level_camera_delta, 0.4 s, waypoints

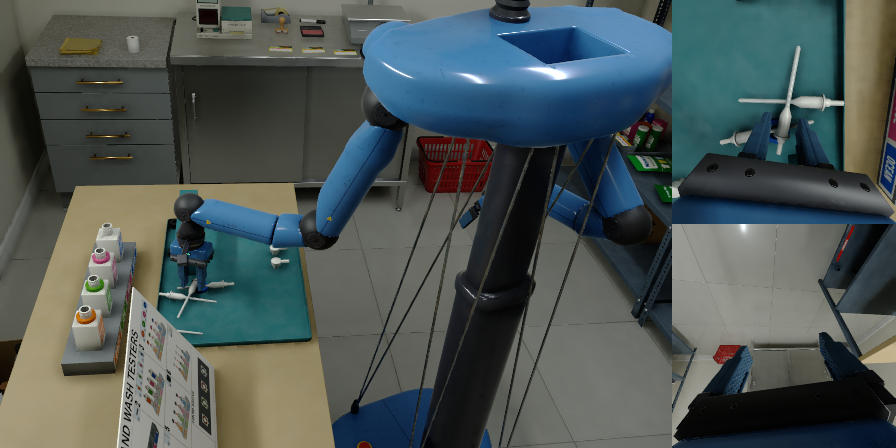R 479 1031 1510, -22 85 47, -90 0 -43, 94. L -294 1119 1272, -1 100 -7, -97 1 22, 36. Base. Camera 1160, 4 58 81, 100 -7 0

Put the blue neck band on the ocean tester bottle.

R500500500 L500505500500500500500 B500500500
